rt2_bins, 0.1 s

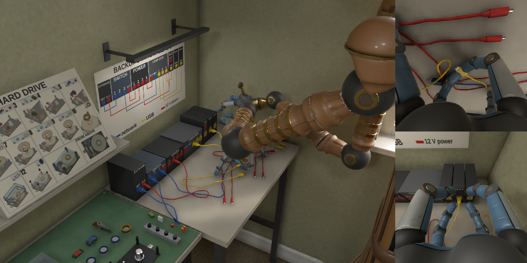R 762 -306 168, 89 0 -45, -32 -70 -64, 43, tips 0 -31 179, 31 0 179, 0 31 179, -31 0 179. L 590 -150 -1, 2 5 -100, -90 44 0, 10, tips 0 15 162, 147 0 156, 0 -15 162, -133 0 167. Base. Camera -11 1209 1011, 45 -74 -49, -85 -52 0

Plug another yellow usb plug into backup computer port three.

0 128 128 128 128 128 128 199 128 128 128 128 128 128 128 128 128 128 128 128 128 129 133 128 128 128 255 128 128 128 128 128 128 128 127 129 129 128 129 128 128 128
